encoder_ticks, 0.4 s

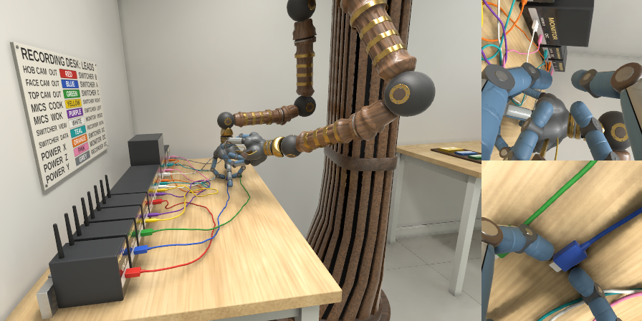R joints -40 -13 21 101 5 -89 12, 434 -160 3, 0 0 -100, 99 13 0, 31, tips 0 -25 162, 146 0 157, 0 25 163, -146 0 157. L joints -54 -39 4 109 -116 -23 -10, 416 22 180, 85 -50 -15, 45 57 69, 38, tips 0 29 179, 29 0 179, 0 -29 179, -29 0 179. Torso joints 601. Base. Camera 334 1179 436, 3 -97 -25, -100 -2 -3
1595,1903,2289,3196,2100,1035,2182,31,0,-25,162,146,0,157,0,25,163,-146,0,157,1433,1599,2092,3287,727,1792,1930,38,0,29,179,29,0,179,0,-29,179,-29,0,179,601,0,0,2048

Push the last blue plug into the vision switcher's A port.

1596,1904,2290,3189,2099,1044,2180,30,0,-24,163,146,0,158,0,24,163,-147,0,158,1433,1600,2092,3286,728,1792,1929,38,0,29,179,29,0,179,0,-29,179,-29,0,179,601,0,0,2048
